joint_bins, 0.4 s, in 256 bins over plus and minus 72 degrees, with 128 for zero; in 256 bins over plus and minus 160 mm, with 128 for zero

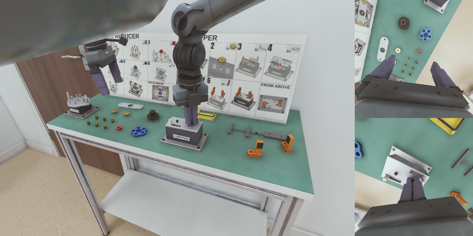R joints 77 5 -108 76 -68 -8 -57, 459 1 78, 0 0 -100, 62 -78 0, 7. L joints 90 57 -109 105 -64 -2 -119, 458 291 169, 4 -13 -99, -97 -24 -1, 94. Torso joints 573. Base. Camera -35 -183 415, 77 36 -52, 39 -92 -5

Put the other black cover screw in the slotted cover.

121 129 138 125 122 119 204 0 127 128 128 127 129 127 127 255 132 128 128 128
